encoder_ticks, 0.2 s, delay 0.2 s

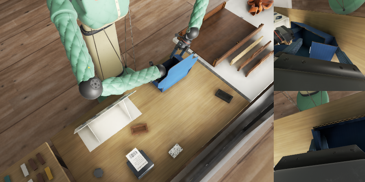R joints 70 16 -117 100 87 -64 82, 487 79 21, -37 -1 -93, -3 100 0, 9. L joints 64 75 -111 120 101 -27 23, 475 312 96, 3 -64 -77, -3 77 -64, 110. Torso joints 902. Base. Camera 1163 -440 1333, -43 25 -87, 57 82 -5
2845,2235,720,3186,3034,1318,2984,9,2772,2905,785,3411,3201,1743,2309,110,902,0,0,2048

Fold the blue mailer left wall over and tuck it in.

2836,2234,725,3170,3067,1309,2959,0,2797,2884,764,3430,3159,1754,2375,104,901,0,0,2048
